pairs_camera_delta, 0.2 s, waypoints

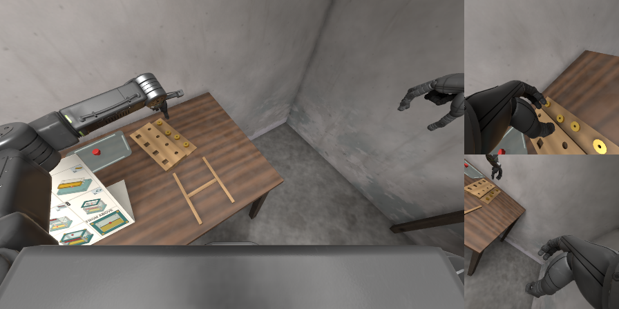R 410 -86 379, 0 52 85, -42 -77 47, 53, tips 12 7 105, 20 72 105, 5 72 105, -8 34 55, -18 33 51. L -260 -163 675, 1 52 85, 48 75 -46, 34, tips 12 -16 105, 20 -63 105, 5 -63 105, -8 -34 55, -18 -32 50. Base. Head 0 58. Camera 668, 0 -52 -85

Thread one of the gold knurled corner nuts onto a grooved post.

R: position x=+0 y=+0 z=+0 thumb thumb_x=+0 thumb_y=+0 thumb_z=+0 index index_x=+0 index_y=+0 index_z=+0 middle middle_x=+0 middle_y=+0 middle_z=+0 ring ring_x=+0 ring_y=+0 ring_z=-1 little little_x=+1 little_y=+0 little_z=+0 | L: position x=-17 y=+11 z=+40 rotation rx=-0.1 ry=-1.0 rz=-1.5 grip=+1 thumb thumb_x=+0 thumb_y=-1 thumb_z=+0 index index_x=+0 index_y=-1 index_z=+0 ring ring_x=+0 ring_y=+0 ring_z=-1 little little_x=+1 little_y=+0 little_z=-1 | base forward=+0 left=+0 turn_left=+0.0
